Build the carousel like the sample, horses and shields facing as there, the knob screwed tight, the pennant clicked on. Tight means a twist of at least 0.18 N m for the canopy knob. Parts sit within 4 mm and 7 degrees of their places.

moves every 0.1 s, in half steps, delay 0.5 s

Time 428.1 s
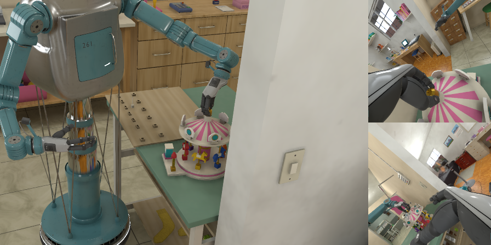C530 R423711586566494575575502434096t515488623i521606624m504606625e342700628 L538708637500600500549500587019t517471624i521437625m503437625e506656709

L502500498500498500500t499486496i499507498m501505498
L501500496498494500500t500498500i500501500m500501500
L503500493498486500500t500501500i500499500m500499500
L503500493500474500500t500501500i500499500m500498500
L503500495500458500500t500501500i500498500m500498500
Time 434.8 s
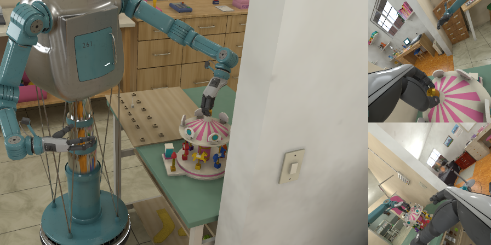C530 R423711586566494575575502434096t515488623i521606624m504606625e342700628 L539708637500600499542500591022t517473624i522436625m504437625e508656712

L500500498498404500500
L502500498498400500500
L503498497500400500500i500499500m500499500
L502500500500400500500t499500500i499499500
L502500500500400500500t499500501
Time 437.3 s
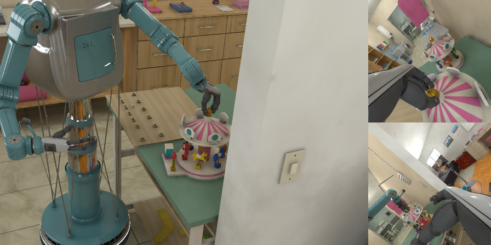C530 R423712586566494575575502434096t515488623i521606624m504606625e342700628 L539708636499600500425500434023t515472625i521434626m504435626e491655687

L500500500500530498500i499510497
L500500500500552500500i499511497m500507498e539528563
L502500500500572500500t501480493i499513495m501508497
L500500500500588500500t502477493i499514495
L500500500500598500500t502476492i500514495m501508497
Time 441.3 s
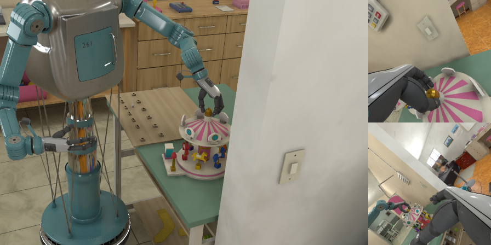C530 R423711586566494575575502434096t515488623i521606624m504606625e342700628 L539708636499600500409499542031t515476624i521431625m504431625e508662721

L498500500502430500500
L498500502502456500500
hold
L500500502500496500500
hold
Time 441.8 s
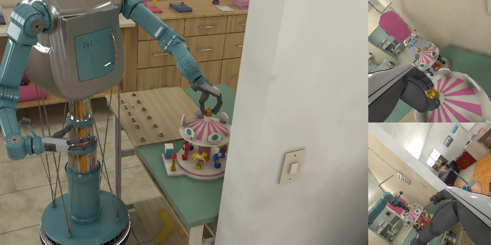C530 R423712586566494575575502434096t515488623i521606624m504606625e342700628 L539708636500600499413499451031t515476624i521431625m504431625e495659694

hold
Li500501500m500501500
Lt500496500i500505500m500505500
hold
Lt500496500i500505500m500505500
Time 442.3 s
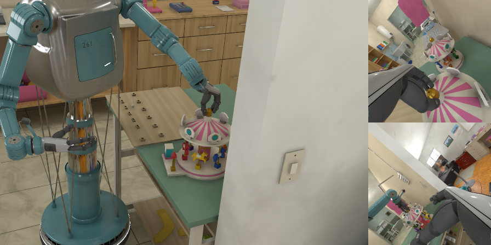C530 R423712586566494575575502434096t515488623i521606624m504606625e342700628 L539708636500600500425500434031t515476624i521431625m504431625e491655687

Lt500501500i500505500m500505500
Lt500499500i500502500m500501500
Lt501490498i500506498m500503499
Lt502480494i499511496m500505497
Lt502476493i499514495m501507497
L500500500500510500500m501507497
L500500500500524500500t501482495i499512496e523514532
L500500500500546500500t500485496i500510497
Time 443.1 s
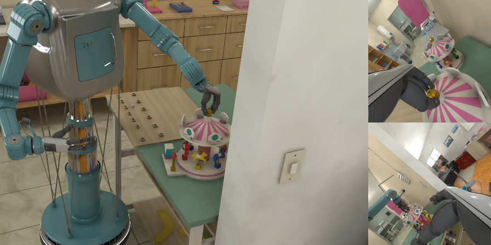C530 R423711586566494575575502434096t515488623i521606624m504606625e342700628 L539708636500600500424500434022t516473624i521437625m504436626e491655687

L500500500500566500500
L500500500500584500500t500483495i500511497
L500500500500596500500t501480494i499513496m500508497e551516597
L500500500500600502500t501478492i499514495
L500500500500602502500t501477492m500509497
L500500500498602500500
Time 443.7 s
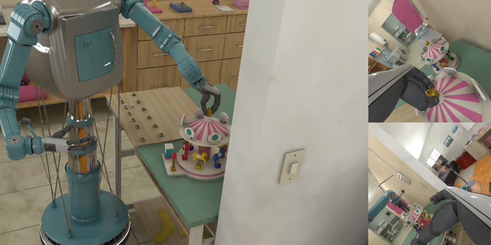C530 R423712586566494575575502434096t515488623i521606624m504606625e342700628 L539708636500600500411500454020t516472624i521437625m504436625e497660697

L500500500498602500500
L500502500500602500500e522478554
L502502500500602500500
L502500500498598502500
L502500500498592502500
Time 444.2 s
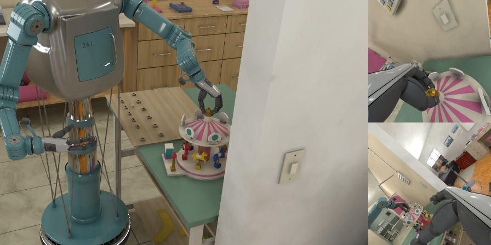C530 R423711586566494575575502434096t515488623i521606624m504606625e342700628 L539708636500600501407499537019t516471624i522438625m504437625e508662720

L504500499498590500500
L504500499498592500500
L504500499500588500500
L503500497500576500500
L502500498498556502500
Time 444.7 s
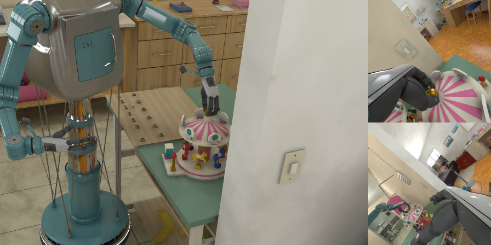C530 R423711586566494575575502434096t515488623i521606624m504606625e342700628 L538708636500600501470499595019t516471624i522438625m503437625e511657728

L502500498498530502500
L499500496500510500500
hold
hold
L501500496500496502500t499480493i498512496m501506497
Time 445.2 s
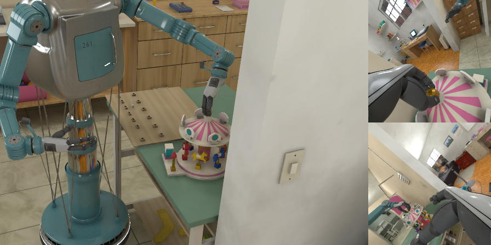C530 R422711586566494575575502434096t515488623i521606624m504606625e342700628 L538708637501600500537499593019t517471624i522438625m504438625e509655715

L501500496500488502500t499491498i499505499m500503499
L501500496500476500500t500501500i501500500m500499500
L503500495500464500500i501499500e513508550
L503502497500444500500t500501500i500498500m500498500
L502502498500424500500t500501500i500497500m500497500
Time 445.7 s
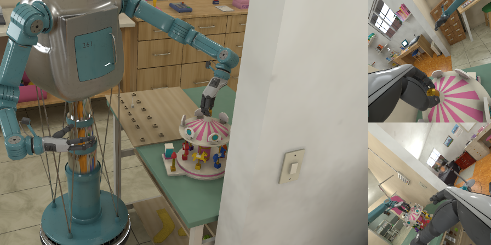C530 R423711586566494575575502434096t515488623i521606624m504606625e342700628 L538708637500600500549500587019t517472624i522438625m504438625e508653709

L500502498500414502500t500502500i500496500m500496500
L498498498498412502500t499503500i499495500m500495500e505510542
L499498496498410500500t499502500
L502500498498408500500t499500500
L502500498498406500500t499499500
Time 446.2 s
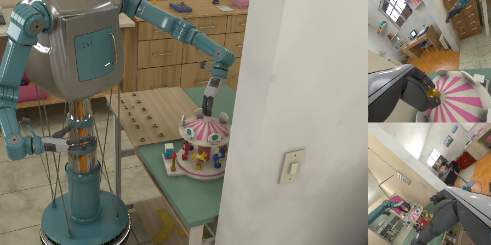C530 R423712586566494575575502434096t515488623i521606624m504606625e342700628 L539708636500600501519499598024t517475625i523436625m504436625e511655722

L502498498500404500500
L503498497500402498500t499499500m501500500
L504500499500400498500
L502500502500398500500
L502500502500400500500e466498411
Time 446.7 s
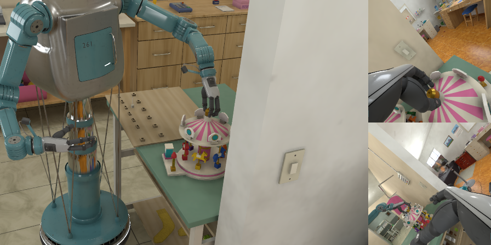C530 R423711586566494575575502434096t515488623i521606624m504606625e342700628 L539709636499600500443499582032t516477625i522431625m503431625e511658727

L502500500502400500500
L500500500502400500500
L498500500502410500500
L498502502502428500500
L498500502500454500500
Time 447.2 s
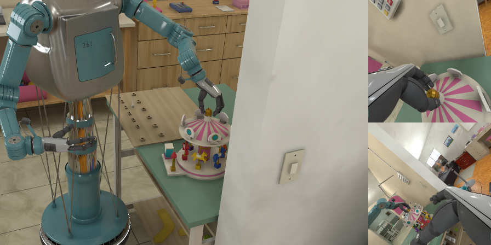C530 R423711586566494575575502434096t515488623i521606624m504606625e342700628 L539708636499600499400500509031t515476625i521430625m504431625e504661710

L498500502500480500500
hold
hold
hold
Lt500496500i500504500m500504500e506492499
